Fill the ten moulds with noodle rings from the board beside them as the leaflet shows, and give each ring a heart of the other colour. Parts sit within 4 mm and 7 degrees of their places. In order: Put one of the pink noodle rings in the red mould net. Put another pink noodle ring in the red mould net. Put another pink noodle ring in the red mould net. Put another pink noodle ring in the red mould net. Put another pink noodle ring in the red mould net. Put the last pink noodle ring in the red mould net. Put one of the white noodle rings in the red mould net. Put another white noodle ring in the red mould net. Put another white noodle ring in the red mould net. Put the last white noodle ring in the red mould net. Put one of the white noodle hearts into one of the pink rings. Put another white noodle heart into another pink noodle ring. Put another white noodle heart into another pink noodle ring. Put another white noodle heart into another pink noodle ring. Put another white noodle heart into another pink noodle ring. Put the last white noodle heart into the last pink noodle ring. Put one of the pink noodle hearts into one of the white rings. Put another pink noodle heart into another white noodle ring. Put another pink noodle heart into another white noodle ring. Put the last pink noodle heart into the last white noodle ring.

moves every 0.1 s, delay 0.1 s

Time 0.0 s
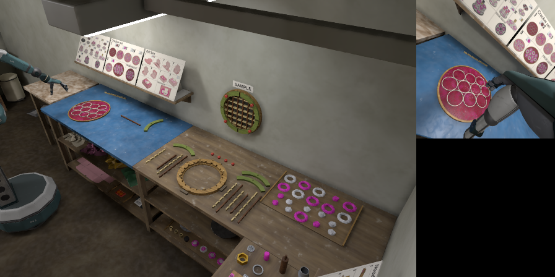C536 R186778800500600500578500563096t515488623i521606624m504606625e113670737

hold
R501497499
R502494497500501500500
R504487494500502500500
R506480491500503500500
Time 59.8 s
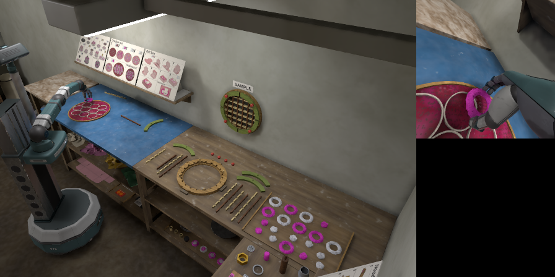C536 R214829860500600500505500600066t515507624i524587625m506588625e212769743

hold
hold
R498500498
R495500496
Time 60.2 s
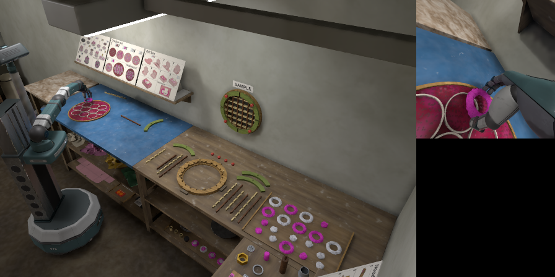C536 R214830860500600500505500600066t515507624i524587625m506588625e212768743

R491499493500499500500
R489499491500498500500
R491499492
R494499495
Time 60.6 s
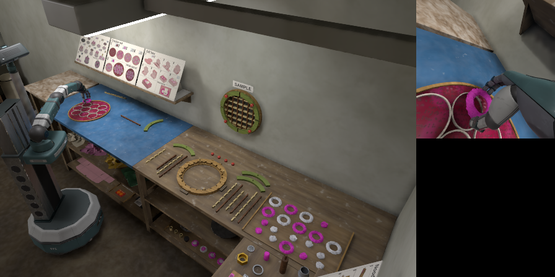C536 R210829857500600500503500600066t515507624i524587625m506588625e210760741

R497500497
R499500499
hold
hold
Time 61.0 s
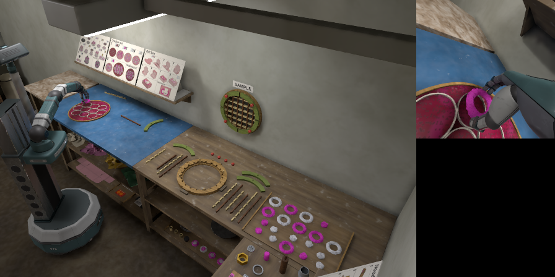C536 R209829856500600500503500600066t515507624i524587625m506588625e210759740

R500504500t501511500
R500509499
R501512499
R501512499
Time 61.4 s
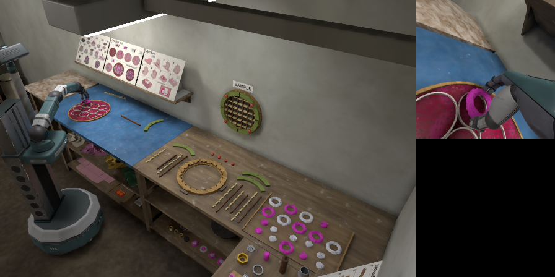C536 R209832856500600500503500600066t515507624i524587625m506588625e210760741

R500511500
R500509500
R500505500
R500502499
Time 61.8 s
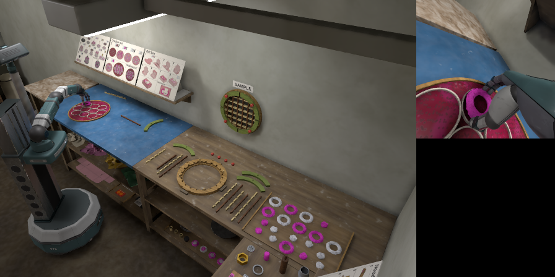C536 R209836856500600500503500600066t515507624i524587625m506588625e210762741

hold
R500500500
hold
hold
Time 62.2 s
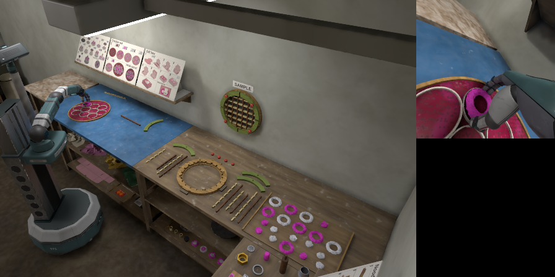C536 R209837856500600500503500600066t515507624i524587625m506588625e210762741

Rt501508500i499495500m500497500
R500498500t500503500i500498500m500499500
R500496500t500499500i500501500m500501500
R500494499t500497500i500503500m500503500
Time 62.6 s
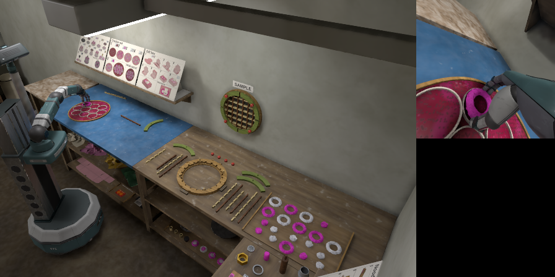C536 R209836856500600500503500600069t515505624i524588625m506589625e210761741

R500491499t500495500i500505500m500505500
R501488499t500493500i500507500m500508500
R503480496t500495500i500505500m500504500
R506473491500501500500i500502500m500501500
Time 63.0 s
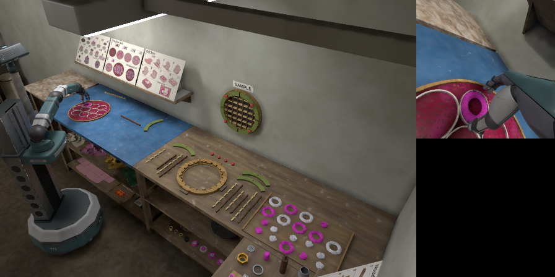C536 R210831855500600500503500600081t515499624i524595625m506596625e210757740

R513472480500502500500
R521476469500503500500t500501500
R526482461499504500500
R529488458499505500500
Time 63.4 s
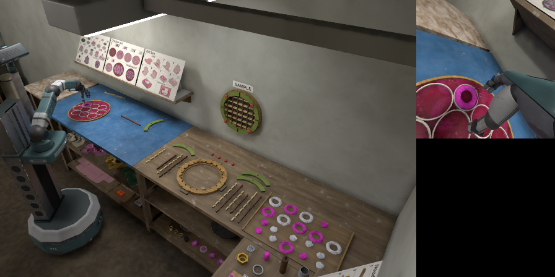C536 R218820843500600501508499600081t515499624i524595625m506595625e213739731

R529494457499506500500
R530497457499506500500
R531499457499506500500
R531500457499506500500
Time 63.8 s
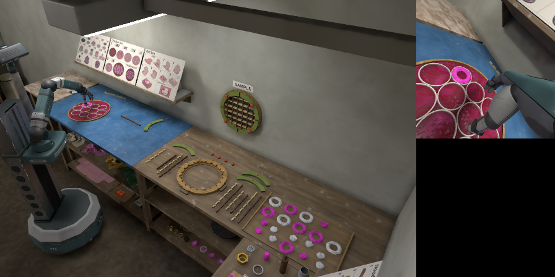C536 R231819825500600501516499599080t515499624i524595625m506595625e217725719

R531500456499507500500
R531500456499507500500
R531500456499507500500
R531500457499507500500
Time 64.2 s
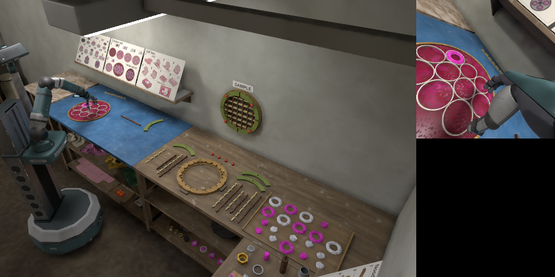C536 R246819804500600500528500596080t515499624i524595625m506595625e221716708

R530500459499508500500
R528500462500508500500
R524500468500506500500
R519500474499505500500
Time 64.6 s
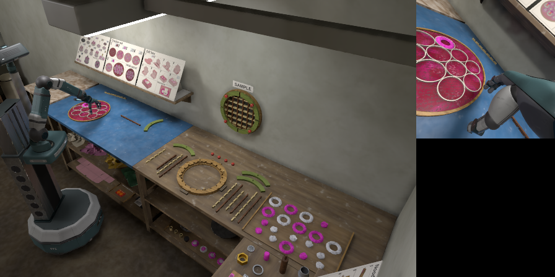C536 R256819789500600501538499592080t515499624i524595625m506595625e223711699

R514500481499504500500
R509500488
R506500494
hold
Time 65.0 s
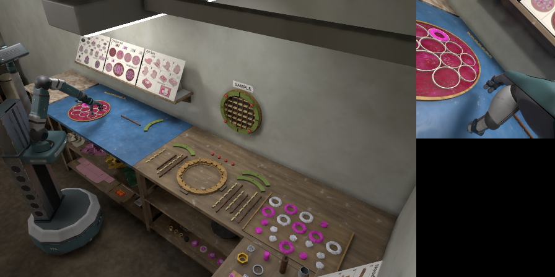C536 R260819785500600500541500591080t515499624i524595625m506595625e224709696

hold
hold
B500500497
B500500488
B500500475
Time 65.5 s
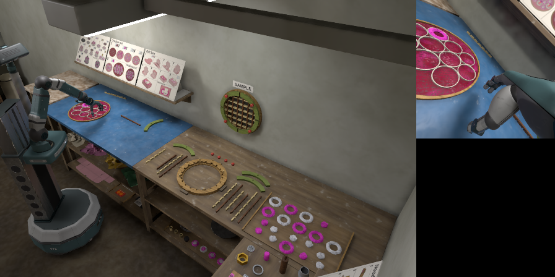C536 R261819785500600500541500591080t515499624i524595625m506595625e224709695

B500500463
B500500451
R501500499 B500500442
R501500499500501500500 B500500434
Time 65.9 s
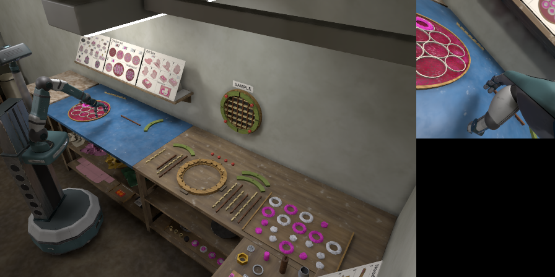C536 R276819775500600500552500585080t515499624i524595625m506595625e229709690

B500500428
B500500424
R500499499500500500500 B500500424
B500500426
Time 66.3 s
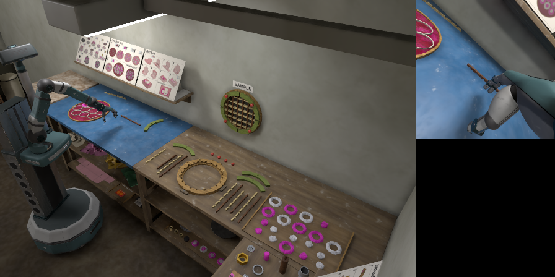C536 R299819754500600500570500572080t515499624i524595625m506595625e235709681

R500500500 B500500429
B500500434
B500500442
B500500452
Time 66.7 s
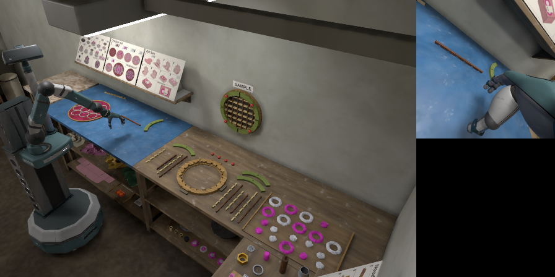C536 R318819728500600500584500554080t515499624i524595625m506595625e239709673

B500500464
R500500500 B500500477
R499500501 B500500489
hold
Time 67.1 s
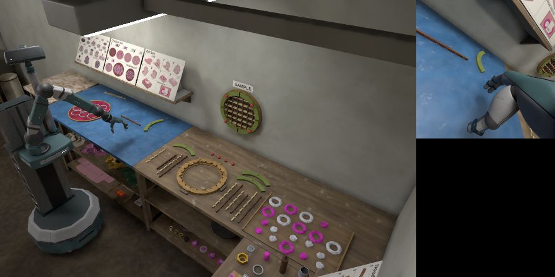C536 R323819718500600500588500547080t515499624i524595625m506595625e240709669

hold
B500500500
B502500500
B506500500
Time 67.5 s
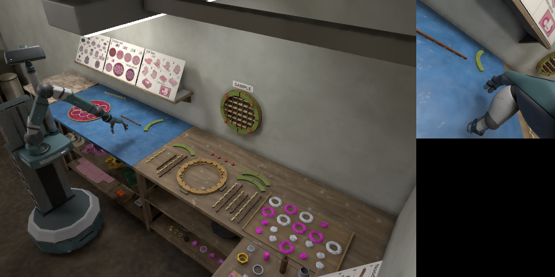C536 R323819718500600500588500547080t515499624i524595625m506595625e240709669

R500500500 B512500500
B518500500
B523500500
B527500501
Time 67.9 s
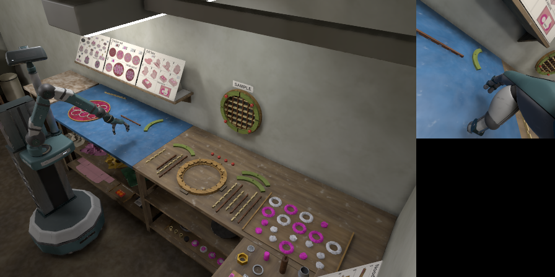C536 R328819713500600500588500547080t515499624i524595625m506595625e245709664

B532500501
B538500501
B543500500
B547500500
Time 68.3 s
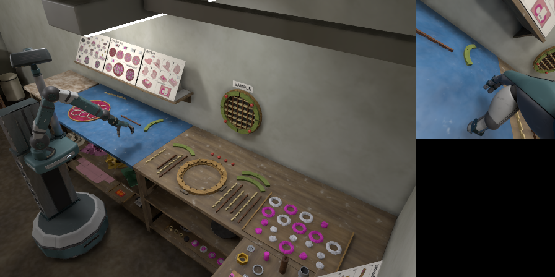C536 R341819704500600500588500547080t515499624i524595625m506595625e258709655

B550500501
B554500501
B559500501
B562500500
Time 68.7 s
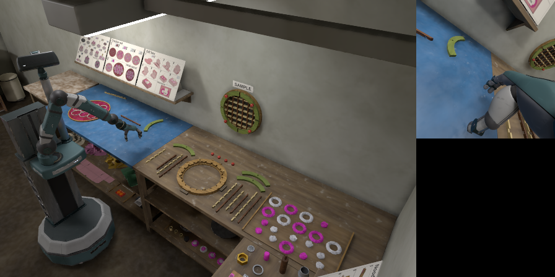C536 R362819688500600500588500547080t515499624i524595625m506595625e276709640

B564500501
B567500501
B569500501
B571500500
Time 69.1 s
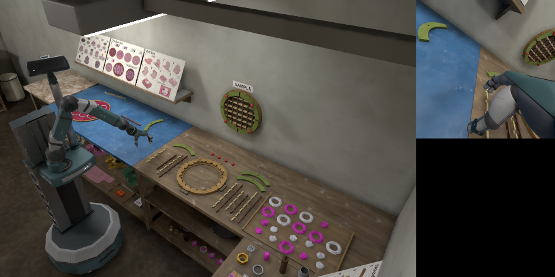C536 R385819670500600500588500548080t515499624i524595625m506595625e299709623

B573500501
B574500501
B574500501
B574500501
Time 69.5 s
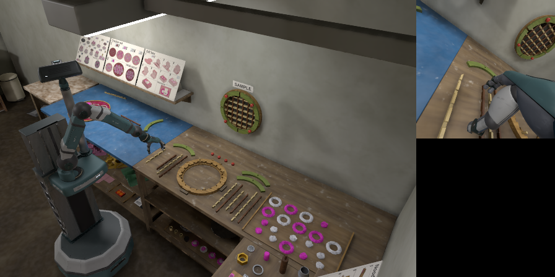C536 R407819653500600500588500548080t515499624i524595625m506595625e325709603

B574500501
B574500500
B573500500
B572500501
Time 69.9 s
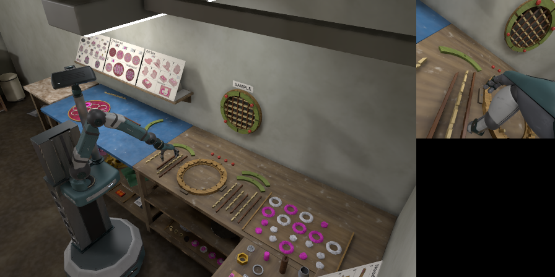C536 R433819633500600500588500548080t515499624i524595625m506595625e350709584

B570500501
B568500501
B565500501
B563500501
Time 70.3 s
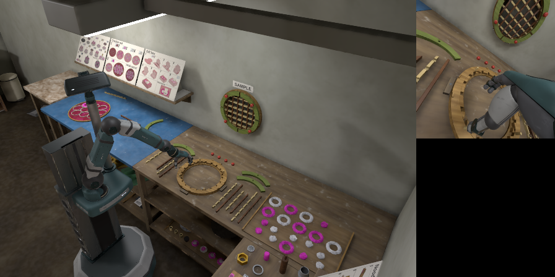C536 R459819614500600500588500548080t515499624i524595625m506595625e374709566

B560500500
B556500500
B552500501
B548500501
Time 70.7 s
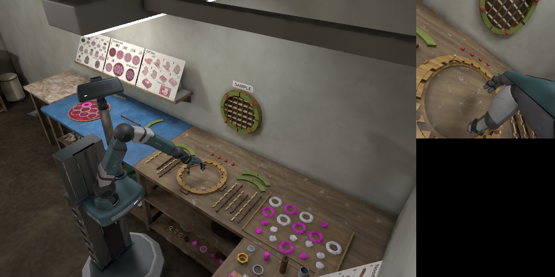C536 R476819601500600500588500548080t515499624i524595625m506595625e393709551

B544500500
B540500500
B535500500
B530500500
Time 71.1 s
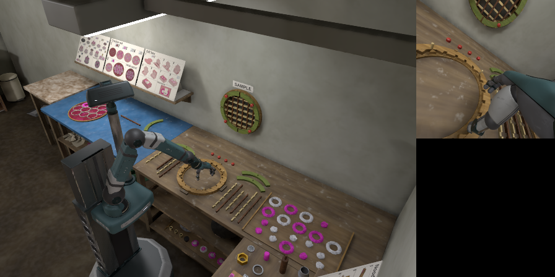C536 R490819590500600500588500548080t515499624i524595625m506595625e407709540

B525500500
B519500501
B514500501
B509500500
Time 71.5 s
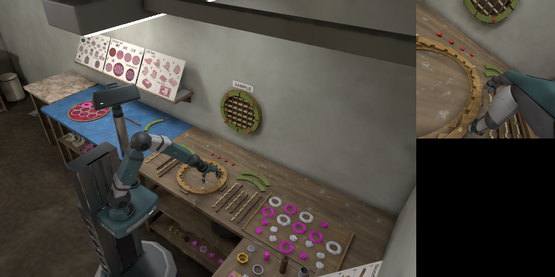C536 R497819585500600500587500548080t515499624i524595625m506595625e414709535

hold
hold
hold
R505500497500501500500
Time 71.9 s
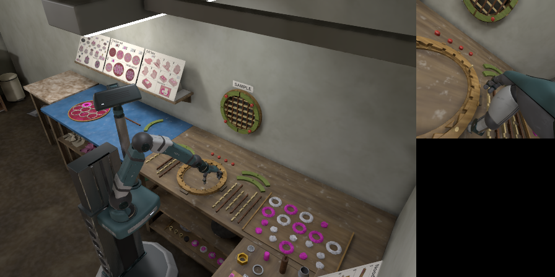C536 R497819584500600500587500548080t515499624i524595625m506595625e415709534

R511501493500502500500
R520501488500504500500
R529502482500506500500
R539503476500507500500
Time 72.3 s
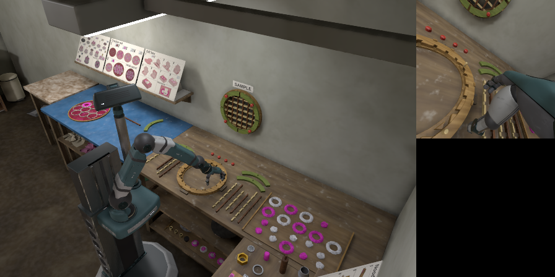C536 R508820579500600500591500542080t515499624i524595625m506595625e420711534

R545503472500508500500
R548503470500508499500
R548503469500508499500
R548503468500508499500
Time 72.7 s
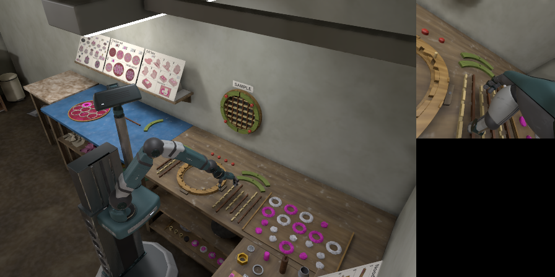C536 R526821568500600500595500532080t515499624i524595625m506595625e431718532

R549503468500507500500
R549503469500507499500
R548503469500507499500
R548503469500506499500
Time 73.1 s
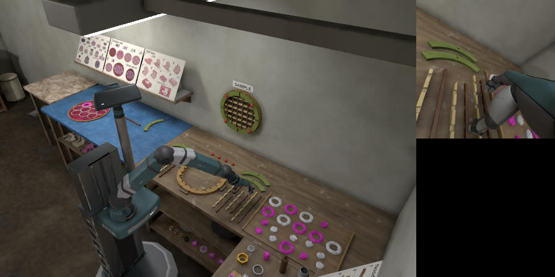C536 R547822556499600500598501522080t515499624i524595625m506595625e443729529

R548504470500506499500
R547506471500505499500
R544506472500505499500
R537507476500504499500
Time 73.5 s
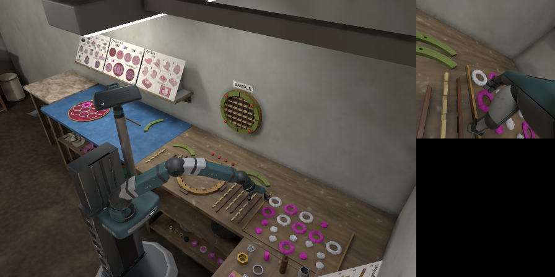C536 R567824544499600500599501514080t515499624i524595625m506595625e456746525

R529508481500503499500
R519508488
R511507493500501499500
R505504497
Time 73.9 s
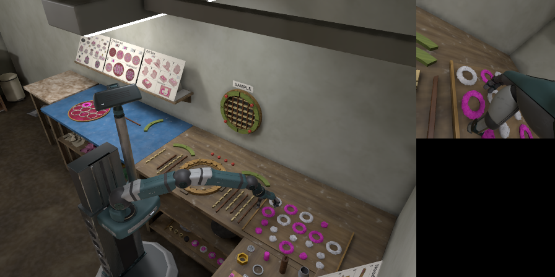C536 R577828539499600500599501510080t515499624i524595625m506595625e462760523

hold
hold
hold
R502506501
R504513502
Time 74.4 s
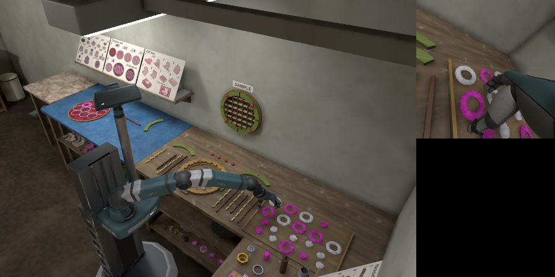C536 R577829539500600500599500510080t515499624i524595625m506595625e462762523

R505517503
R504516503
R503514502
R502511501
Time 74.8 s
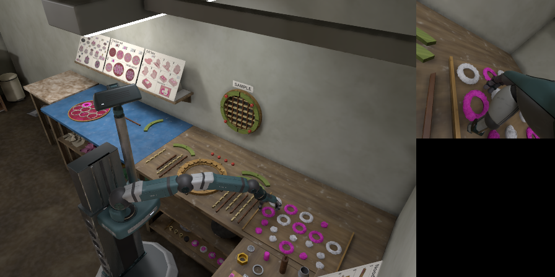C536 R579836540500600500599500510080t515499624i524595625m506595625e464770524

R500507500
R500503500
hold
hold
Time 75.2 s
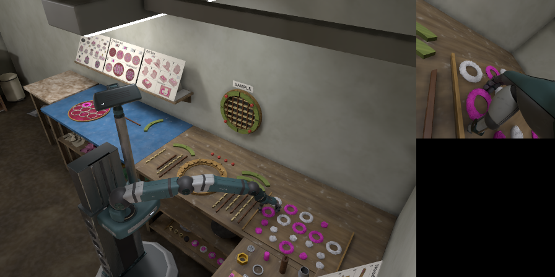C536 R579838540500600500599500510080t515499624i524595625m506595625e464771524

hold
Rt500507500i500494500m500495500
hold
Ri500494500m500495500
Rt500502500i500494500m500495500
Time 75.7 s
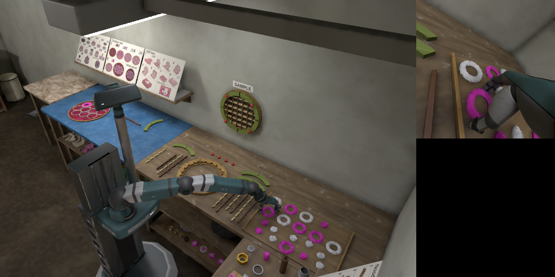C536 R579838540500600500599500510070t515504624i524589625m506590625e464771524

Rt500503500i500498500m500499500
Rt501508501i500497501m500498500
Rt501513501i500497501m500497500
Rt501513500i499495500
R500497500t500511500i499494500m500495500
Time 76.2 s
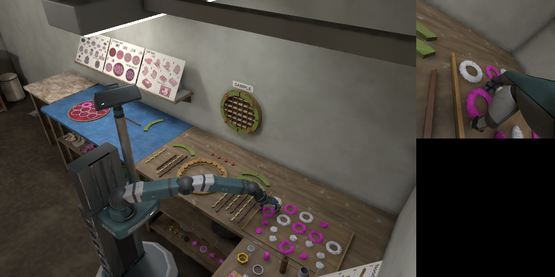C536 R579838540500600500599500510067t515507625i524589626m506590625e464771524

R500492500
R497484502
R491477505500499500500
R482474511500498500500
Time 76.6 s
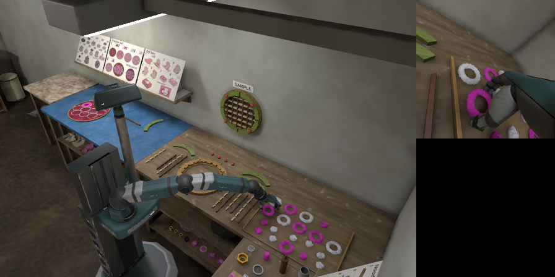C536 R577832541500600500599500511066t515507625i524589625m506589626e463764524

R470476519500497500500
R461481524500495500500
R456487527500495500500
R455492528500495501500
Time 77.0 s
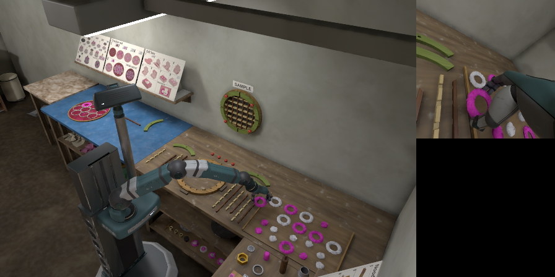C536 R562824550501600500599499517066t515507625i524588626m506589626e452740527

R455495530500494501500
R455496530500494501500
R455497529500494501500
R455497530500493501500
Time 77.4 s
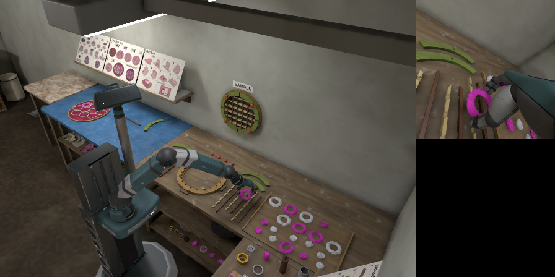C536 R542822562501600500597499526066t515507625i524588626m506589626e440726531

R455497531500493501500
R455497530500493501500
R455498530500492501500
R455498530500492501500
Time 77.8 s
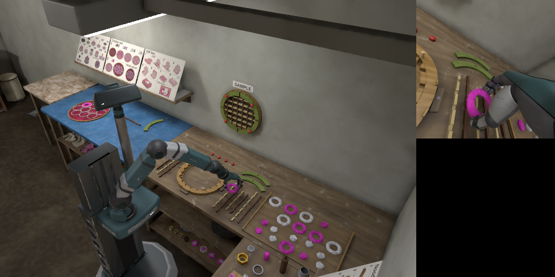C536 R523821574501600500593499536066t515507625i524588626m506589626e429718534

R455497531500492501500
R455497530500491501500
R457497529500491501500
R462497526500492501500
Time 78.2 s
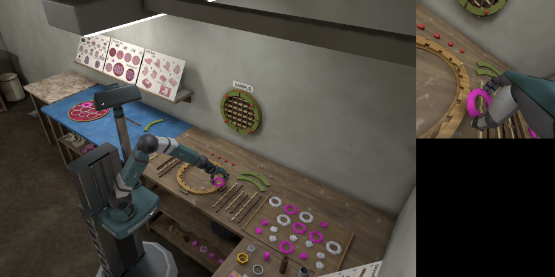C536 R503819585501600500588499548066t515507625i524588626m506589626e419712536

R469498522500494501500
R477499517500495501500
R484499512
R490499507500498501500
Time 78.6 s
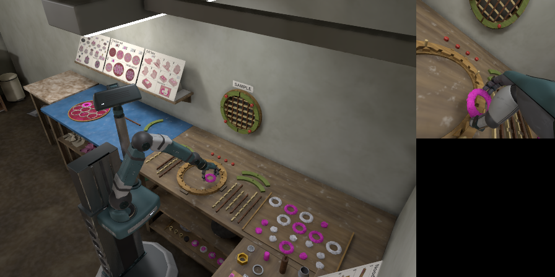C536 R493819592500600500584500554066t515507625i524588626m506589626e414709536

R496499504500499500500
hold
hold
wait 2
B497500500
